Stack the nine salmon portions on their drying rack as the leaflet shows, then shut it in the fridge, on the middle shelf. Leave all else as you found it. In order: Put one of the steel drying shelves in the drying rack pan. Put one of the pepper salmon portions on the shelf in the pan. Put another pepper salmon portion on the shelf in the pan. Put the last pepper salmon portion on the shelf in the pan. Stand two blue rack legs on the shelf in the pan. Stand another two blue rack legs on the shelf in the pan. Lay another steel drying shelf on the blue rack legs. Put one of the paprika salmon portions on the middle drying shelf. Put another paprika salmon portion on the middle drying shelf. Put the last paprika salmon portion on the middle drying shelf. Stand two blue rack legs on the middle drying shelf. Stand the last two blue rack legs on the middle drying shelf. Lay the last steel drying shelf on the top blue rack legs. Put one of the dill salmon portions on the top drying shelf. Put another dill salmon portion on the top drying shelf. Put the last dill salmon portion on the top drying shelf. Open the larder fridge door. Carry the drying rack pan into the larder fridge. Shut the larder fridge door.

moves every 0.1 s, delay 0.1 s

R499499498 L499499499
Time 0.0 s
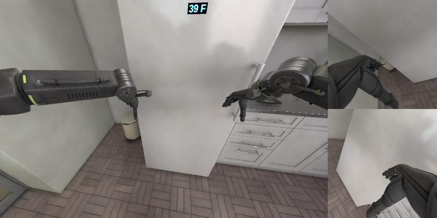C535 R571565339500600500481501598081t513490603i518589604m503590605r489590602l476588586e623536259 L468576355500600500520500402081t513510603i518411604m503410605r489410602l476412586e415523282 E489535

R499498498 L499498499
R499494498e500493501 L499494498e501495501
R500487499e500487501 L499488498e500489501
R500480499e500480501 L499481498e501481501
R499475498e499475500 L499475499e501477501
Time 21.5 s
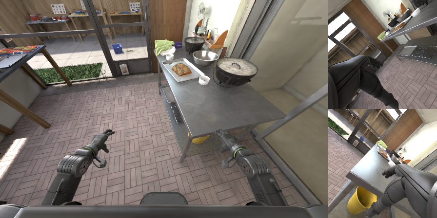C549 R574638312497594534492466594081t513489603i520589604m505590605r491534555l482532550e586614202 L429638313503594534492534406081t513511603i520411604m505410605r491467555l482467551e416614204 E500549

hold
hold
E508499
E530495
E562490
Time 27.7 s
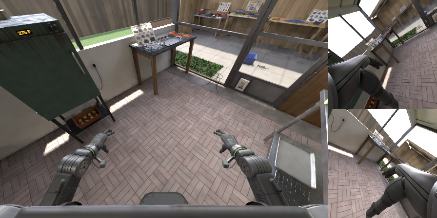C549 R574638312497594534492466594081t513489603i520589604m505590605r491534555l482532550e586614203 L429638313503594534492534406081t513511603i520411604m506410605r491467555l482467551e416614203 E500549

B511492503
B515490503
B519488504
B522485505
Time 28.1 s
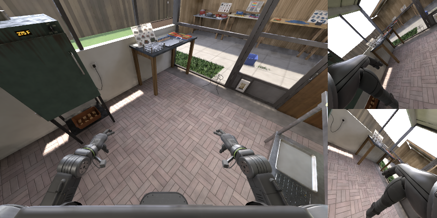C549 R574638312497594534492466594081t513489603i520589604m505590605r491534555l482532550e586614203 L429638313503594534492534406081t513511603i520411604m505410605r491467555l482467551e416614204 E500549

B525483506
B528481507
B531479508
B535477508
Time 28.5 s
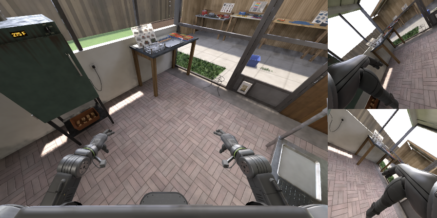C549 R574638313497594534492466594081t513489603i520589604m505590605r491534555l482532550e586614203 L429638313503594534492534406081t513511603i520411604m506410605r491467555l482467551e416614204 E500549

B538475509
B541473510
B543471510
B546469511
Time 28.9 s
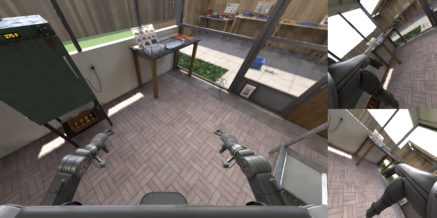C549 R574638312497594534492466594081t513489603i520589604m505590605r491534555l482532550e586614203 L429638313503594534492534406081t513511603i520411604m505410605r491467555l482467551e416614204 E500549

B548468511
B550466512
B552465513
B555464513
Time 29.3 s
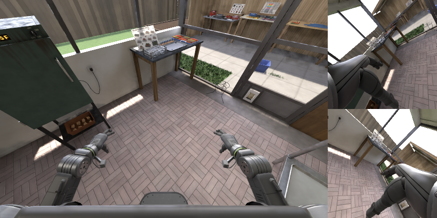C549 R574638312497594534492466594081t513489603i520589604m505590605r491534555l482532550e586614203 L429638313503594534492534406081t513511603i520411604m506410605r491467555l482467551e416614204 E500549

B557463513
B558462514
B559461514
B560460514
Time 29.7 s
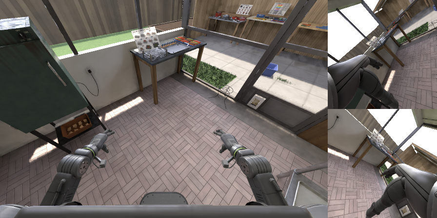C549 R574638312497594534492466594081t513489603i520589604m505590605r491534555l482532550e586614203 L429638313503594534492534406081t513511603i520411604m506410605r491467555l482467551e416614204 E500549

B561459515
B562459515
B562459515
B563459515
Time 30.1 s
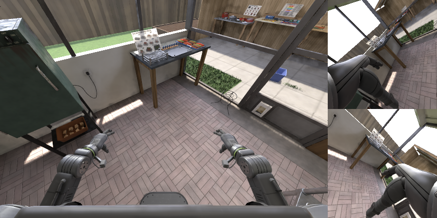C549 R574638312497594534492466594081t513489603i520589604m505590605r491534555l482532550e586614203 L429638313503594534492534406081t513511603i520411604m505410605r491467555l482467551e416614204 E500549

B563458515
B563458515
B563458515
B563459514
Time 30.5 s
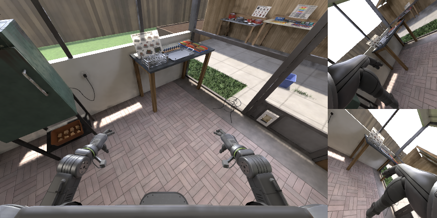C549 R574638312497594534492466594081t513489603i520589604m505590605r491534555l482532550e586614203 L429638313503594534492534406081t513511603i520411604m505410605r491467555l482467551e416614204 E500549

B562459514
B560460515
B559461515
B558462514
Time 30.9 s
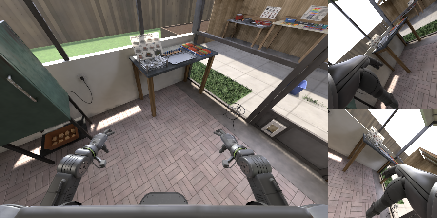C549 R574638312497594534492466594081t513489603i520589604m505590605r491534555l482532550e586614202 L429638313503594534492534406081t513511603i520411604m506410605r491467555l482467551e416614203 E500549

B557462513
B555463513
B554465513
B552466512
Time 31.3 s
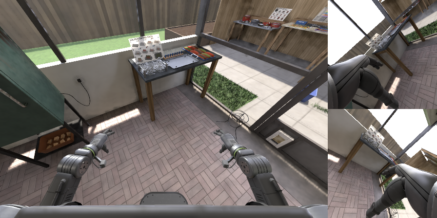C549 R574638312497594534492466594081t513489603i520589604m505590605r491534555l482532550e586614203 L429638313503594534492534406081t513511603i520411604m506410605r491467555l482467551e416614203 E500549

B549467511
B546469511
B544471511
B542472510
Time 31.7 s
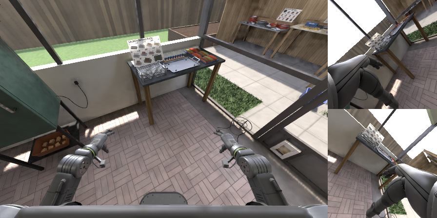C549 R574638312497594534492466594081t513489603i520589604m505590605r491534555l482532550e585614202 L429638313503594534492534406081t513511603i520411604m506410605r491467555l482467551e415614203 E500549

B539474509
B536476509
B533478508
B530480507
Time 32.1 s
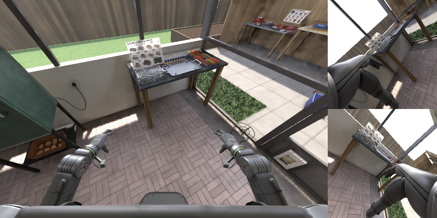C549 R574638312497594534492466594081t513489603i520589604m505590605r491534555l482532550e585614202 L429638313503594534492534406081t513511603i520411604m505410605r491467555l482467551e415614203 E500549

B526482506
B523484506
B520487505
B516489504
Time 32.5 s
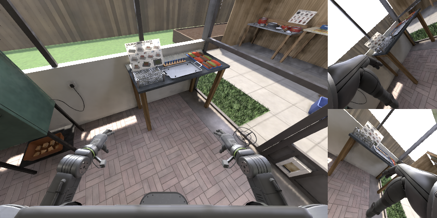C549 R574638312497594534492466594081t513489603i520589604m505590605r491534555l482532550e586614202 L429638313503594534492534406081t513511603i520411604m506410605r491467555l482467551e416614203 E500549

B512491503
B509494502
B506496501
hold
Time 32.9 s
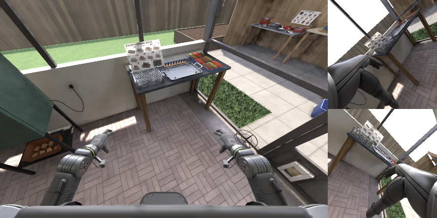C549 R574638312497594534492466594081t513489603i520589604m505590605r491534555l482532550e585614202 L429638313503594534492534406081t513511603i520411604m506410605r491467555l482467551e415614203 E500549

hold
hold
hold
hold
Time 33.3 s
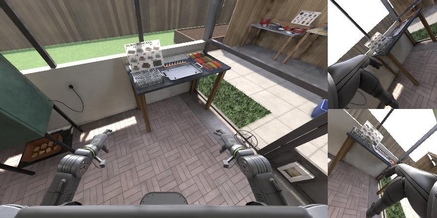C549 R574638312497594534492466594081t513489603i520589604m505590605r491534555l482532550e586614203 L429638313503594534492534406081t513511603i520411604m506410605r491467555l482467551e416614204 E500549

hold
B501499500
B504497501
B508493503
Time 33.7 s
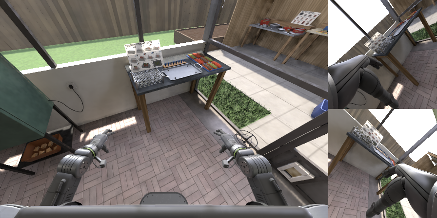C549 R574638312497594534492466594081t513489603i520589604m505590605r491534555l482532550e586614203 L429638313503594534492534406081t513511603i520411604m506410605r491467555l482467551e416614204 E500549

B513490505
B517486506
B521483507
B525480509
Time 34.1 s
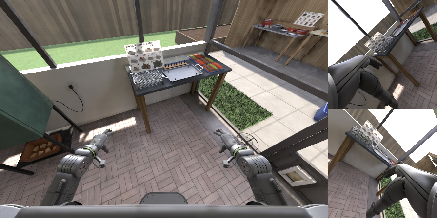C549 R574638312497594534492466594081t513489603i520589604m505590605r491534555l482532550e585614202 L429638313503594534492534406081t513511603i520411604m506410605r491467555l482467551e415614203 E500549

B529477510
B533473512
B536471513
B540468514
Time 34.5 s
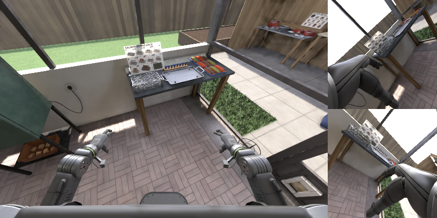C549 R574637313497594534492466594081t513489603i520589604m505590605r491534555l482532550e585614201 L429638313503594534492534406081t513511603i520411604m505410605r491467555l482467551e415614203 E500549

B543466515
B546464516
B548462517
B550460518
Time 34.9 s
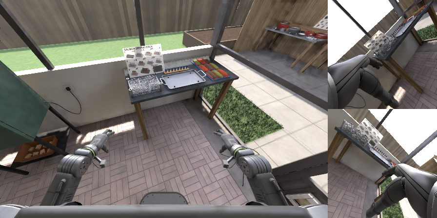C549 R574638312497594534492466594081t513489603i520589604m505590605r491534555l482532550e584614200 L429638313503594534492534406081t513511603i520411604m505410605r491467555l482467551e414614202 E500549

B553458518
B555457519
B556456519
B556455520
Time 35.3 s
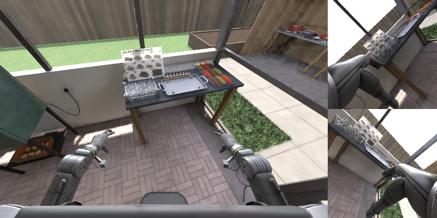C549 R574638312497594534492466594081t513489603i520589604m505590605r491534555l482532550e583614199 L429638313503594534492534406081t513511603i520411604m505410605r491467555l482467551e413614202 E500549

B557454520
B558454520
B558454520
B558454520
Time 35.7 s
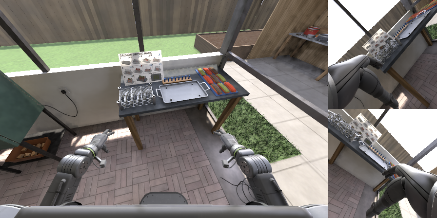C549 R574638312497594534492466594081t513489603i520589604m505590605r491534555l482532550e583614199 L429638313503594534492534406081t513511603i520411604m505410605r491467555l482467551e413614201 E500549

B557455520
B556456520
B555457519
B554458519
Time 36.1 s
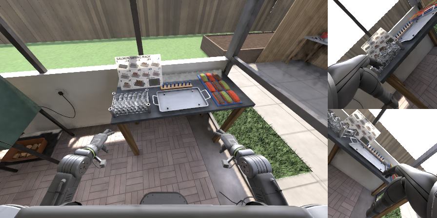C549 R574638312497594534492466594081t513489603i520589604m505590605r491534555l482532550e583614199 L429638313503594534492534406081t513511603i520411604m505410605r491467555l482467551e413614201 E500549

B552459518
B549461517
B546463516
B544465516
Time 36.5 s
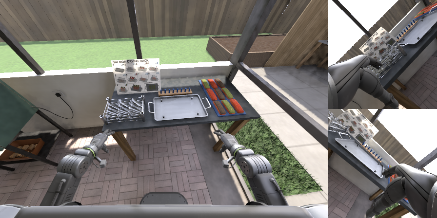C549 R574638312497594534492466594081t513489603i520589604m505590605r491534555l482532550e583614199 L429638313503594534492534406081t513511603i520411604m506410605r491467555l482467551e413614201 E500549

B541468515
B537470513
B533473511
B530476510
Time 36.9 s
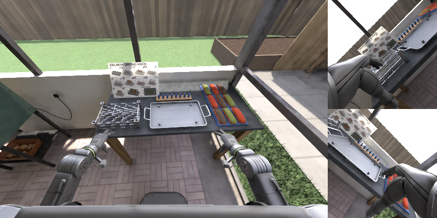C549 R574638312497594534492466594081t513489603i520589604m505590605r491534555l482532550e584614200 L429638313503594534492534406081t513511603i520411604m505410605r491467555l482467551e414614202 E500549

B527479509
B523482508
B518485507
B513488505
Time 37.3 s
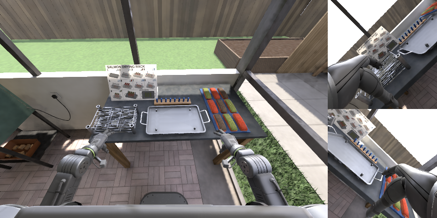C549 R574638312497594534492466594081t513489603i520589604m505590605r491534555l482532550e584614201 L429638313503594534492534406081t513511603i520411604m506410605r491467555l482467551e415614202 E500549

B509492503
B505496502
hold
hold
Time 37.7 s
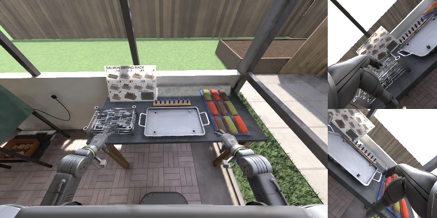C549 R574638312497594534492466594081t513489603i520589604m505590605r491534555l482532550e585614202 L429638313503594534492534406081t513511603i520411604m505410605r491467555l482467551e415614203 E500549

hold
hold
hold
hold
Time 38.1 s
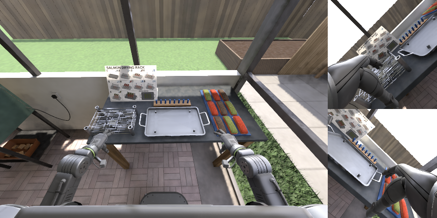C549 R574638312497594534492466594081t513489603i520589604m505590605r491534555l482532550e586614203 L429638313503594534492534406081t513511603i520411604m505410605r491467555l482467551e416614204 E500549

B507500500
B519500501
B532500502
B543500503
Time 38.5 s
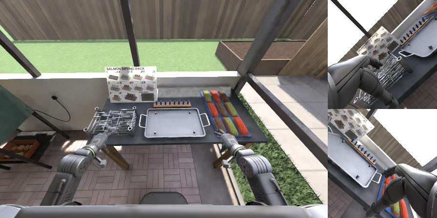C548 R574637313497594534492465594081t513489603i520589604m505590605r491534555l482532550e586614204 L429637314503594535492535407081t513511603i520411604m506410605r491467555l482467551e416614205 E500549

B552500503
B556499503
B555499504
B551500504
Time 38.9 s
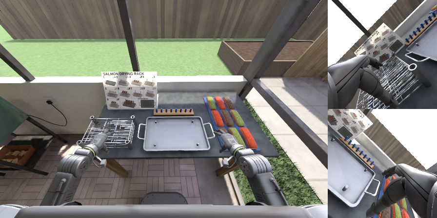C549 R574638312497594534492466594081t513489603i520589604m505590605r491534555l482532550e586614199 L429638313503594534492534406081t513511603i520411604m505410605r491467555l482467551e416614200 E500549

B543500502
B532500501
B518500501
hold
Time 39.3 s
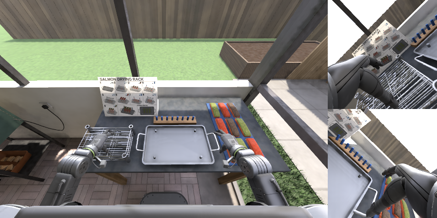C549 R574638311497594533492467594081t513489603i520589604m505590605r491534555l482532550e586614199 L429638312503594533492534406081t513511603i520411604m505410605r491467555l482467551e416614200 E500549

hold
hold
hold
hold
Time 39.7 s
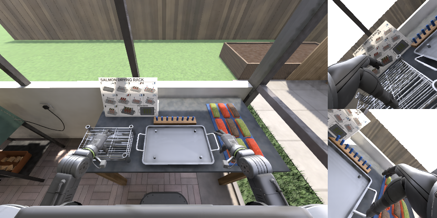C549 R574638313497594534492466594081t513489603i520589604m505590605r491534555l482532550e586614204 L429638314503594534492534406081t513511603i520411604m505410605r491467555l482467551e416614204 E500549

hold
hold
hold
R477499501498494499500t500502501i500495501m500498500 L491499504498501500500t500498501i500505501m500502500
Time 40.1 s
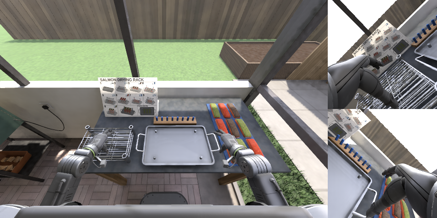C549 R574638312497594534492466594081t513489603i520589604m505590605r491534555l482532550e586614202 L429638313503594534492534406081t513511603i520411604m506410605r491467555l482467551e416614203 E500549

R454500506496488498500t500507501i500489501m500492500 L482500511496501501500t500493501i500511501m500508500
R437500509494484497500t500511501i500486501m500488500 L475500516494502501500t500489501i500514501m500512500
R432499510494483497500t500512501i500488500m500488500 L473500518493502501500t500488501i500512500m500512500
R432499509494482497500t500512500i500489500m500488500 L473500517493502501500t500488500i500511500m500512500
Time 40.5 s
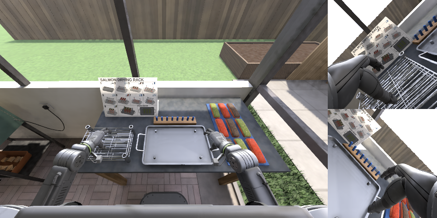C549 R558638314495596528479471593067t513498605i520576606m505580605r491534555l482532550e584617209 L423638317503596529490529405067t513502605i520424606m505420605r491467555l482467551e410613208 E500549

R432498508494482497500t500511500i500495500m500488500 L474499516493502501500t500489500i500505500m500512500
R433498507494482497500t500510500i500496500m500495500 L474498515494502501500t500490500i500504500m500505500
R433498507494482498500t500504500i500497500m500495500e473515546 L474498516494502501500t500496500i500503500m500505500
R432499508494482498500t500499500i501500500m500499500 L474499516494502501500t500501500i500501500m500501500
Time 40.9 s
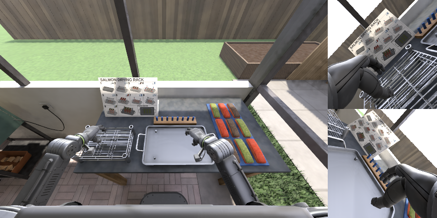C549 R535638317494598520459479589044t513511605i520568606m505569605r491534555l482532550e579624223 L414638322503598521487521403044t513489605i520432606m505432605r491467555l482467551e400609217 E500549

R431499508494482498500t500507499i500496499m500494499r500500499l501501499 L474499516493502501500t500493499i500504499m500506499r500500499l500500499
R431499508494482497500t500501500i500498500m500498500r501500500l501500500e476503555 L474499516493501501500t500499500i500501500m500501500r500499500
R432498507494482498500t500506499i500496499m500496499r501500500e483497559 L474498516494501501500t500494499i500504499m500504499
R434498503494483498500t500499500i500501500m500501500r500500501e489491561 L475498515495501501500t500501500i500499500m500499500r500500501
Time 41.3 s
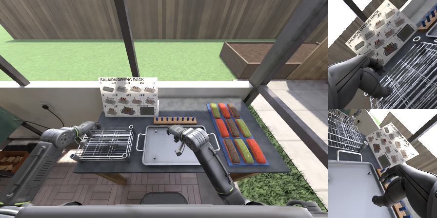C549 R511638320495599512440488579038t513514604i520565605m505564605r492534555l482533550e569627240 L405638328502599512485512402038t513486604i520435605m505435605r491466555l482467550e393604225 E500549

R436499498495484498500i500501500e490487559 L475498515495502501500
R437500490496486499500e490485553 L475499514496501501500
R439501483497487500500e488483548 L475500514498501501500
R440501475499489500500t500499500e486483541 L476501514499500501500t500501500
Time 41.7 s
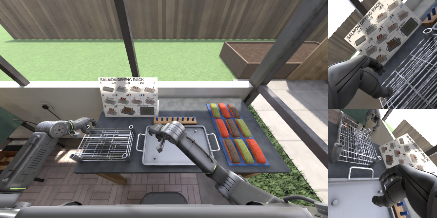C549 R488638319496600505426494567038t513514604i520565605m505565605r492534556l482532550e565623260 L395638333502600506483506402039t513486604i520434605m505435605r492466556l482467550e389600233 E500549

R442502469499490500500e482483537 L476501514
R442502466500491501500e476482535 L476501514
R443502465499491501500e471480534 L476501514
R443502465500491501500e464483526 L476502514
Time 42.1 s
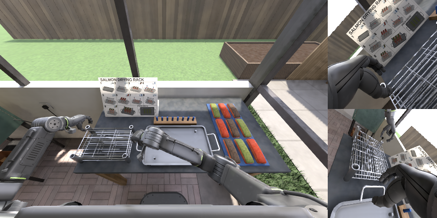C549 R467639309496600504419495558039t513513604i520565605m505565605r492534556l482532550e559618274 L386639339501600505483505402039t513487604i520434605m505435605r492466556l482467550e388598239 E500549

R446502466499491501500e459488513 L477502513
R462501475e469495504 L485500508
Re483498500 L493499503
R495499494500499501500
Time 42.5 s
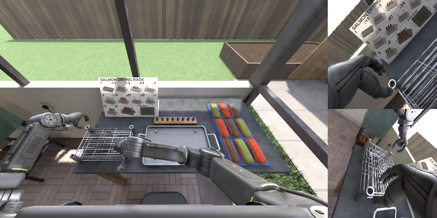C549 R450640299496600503414495551039t513513604i520565605m505565605r492534556l482532550e547613280 L380640343501600505483505402039t513487604i520434605m505435605r492466556l482467550e388597245 E500549

hold
R501499499
hold
hold
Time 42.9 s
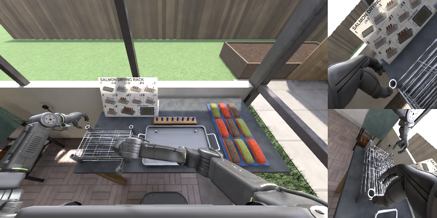C549 R449640298495600503414495550039t513513604i520565605m505565605r492534556l482532550e545613280 L379640343501600506483506402039t513487604i520434605m505435605r492466556l482467550e388597246 E500549

hold
hold
L502498498
hold
hold
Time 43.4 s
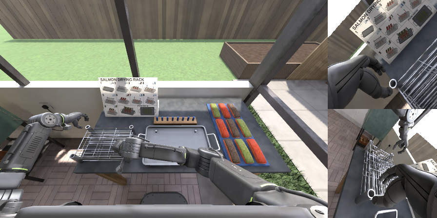C549 R449640298495600503414495550039t513513604i520565605m505565605r492534556l482532550e545613280 L379640343501600506483506402039t513487604i520434605m505435605r492466556l482467550e388597245 E500549

hold
R501510499 L501509499
R502520499 L502520500
R502528499 L502527500
R502527500 L502527500500501500500
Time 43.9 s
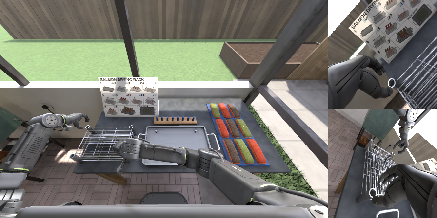C549 R449643298495600503414495550039t513513604i520565605m505565605r492534556l482532550e546614279 L379643343501600506483506402039t513487604i520434605m505435605r492466556l482467550e389598246 E500549

R502519499 L501518499
R502509499 L501509499
hold
R501500499t500503500i500498500m500498500 Lt500497500i500502500m500502500
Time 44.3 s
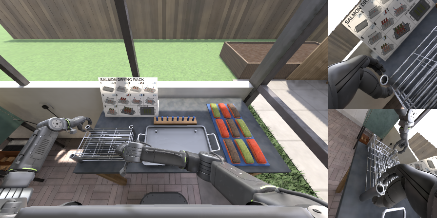C549 R450650298495600503414495550039t513513604i520565605m505565605r492534556l482532550e546615277 L379650343501600505482506402039t513487604i520434605m505435605r492466556l482467550e391601247 E500549

Rt500508500i500492500m500492500 Lt500492500i500508500m500508500
Rt500512500i500489500m500489500 Lt500488500i500512500m500511500
Rt500511500i500489500m500489500 Lt500489500i500511500m500511500
Rt500510500i500490500m500490500 Lt500490500i500511500m500510500
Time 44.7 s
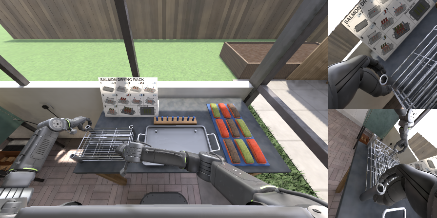C549 R450651299495600503414495550025t513520604i520558605m505558605r492534556l482532550e546615277 L379651344501600505482506402025t513480604i520442605m505442605r492466556l482467550e391601247 E500549

Rt500501499i500500499m500500499r500500499 Lt500498499i500499499m500500499r500500499
Rt501508497i499498498m500498498r500500498l500501499 Lt501492497i499501499m500502498r500500498l500500499
Rt501514495i498495498m499496497r500500497l500500498 Lt502486495i499503498m499504497r500500497l501500498
R502497499t501513496 L502496499i499505499
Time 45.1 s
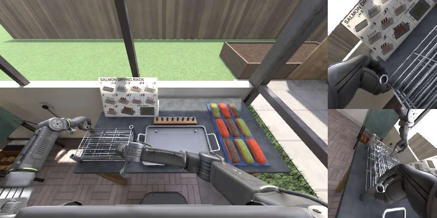C549 R450651298495600503414495550019t513523604i520555605m506555605r492534555l482533550e546615277 L379651343501600505482505402020t513477605i520445605m506445605r492466555l482467549e391601247 E500549

R508486499t501513496i499492498m500493498r500500498l501500498 L508486499t501487496i499508498m500508497r500500498l501500498
R517476500r500500498l501500498 L517476499r500500498l500500498
R533478500r500500498 L534476500r500500498
R549486501r500500498l500500498 L549483501r500500498l500500498
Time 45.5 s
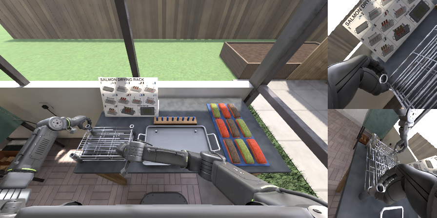C549 R452647298495600503414495550017t513524604i520555605m505554605r492534552l483533547e549615277 L382647343501600505482505402018t512475604i520445605m505445605r492467552l482467547e391600246 E500549

R560494502 L560492501
R565497502t501514496r500500498l500500498e561493497 L565497501r500500498l500499498
R566499502 L566498501
R565499502 L566498502
